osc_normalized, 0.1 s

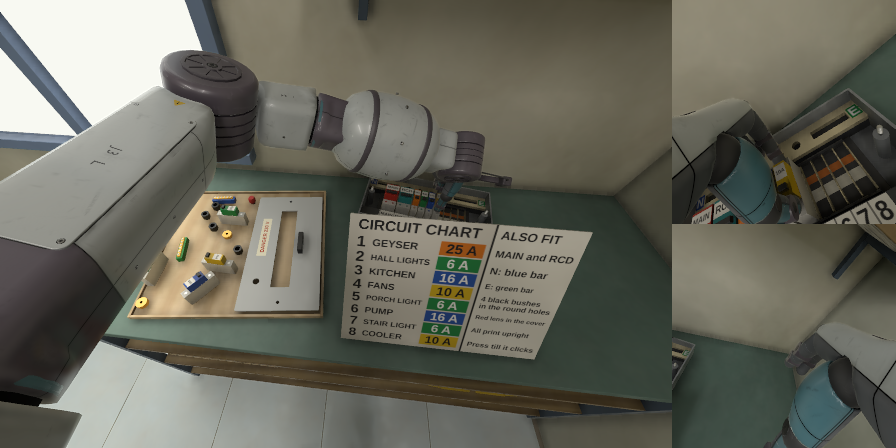R 469 -547 410, 0 0 -100, 87 -49 0, 119, tips 21 -14 152, 30 130 154, 6 130 155. L 731 -269 84, -1 -1 -100, -97 24 1, 23, tips 21 -27 153, 22 -87 155, 8 -55 79. Base. Head 3 52. Camera 195 4 624, 62 3 -78, 5 -100 0

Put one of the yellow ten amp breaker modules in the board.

[0.000, 0.000, 0.000, 0.000, 0.000, 0.000, -1.00, 0.000, 0.000, 0.000, 0.000, 0.000, 0.000, 0.000, 0.000, 0.000, -0.001, -0.001, -0.038, 0.000, 0.000, 0.000, 0.87, 0.000, 0.000, 0.000, 0.000, 0.000, 0.000, 0.000, 0.000, 0.000, 0.000, 0.000, 0.000, 0.000, 0.000]
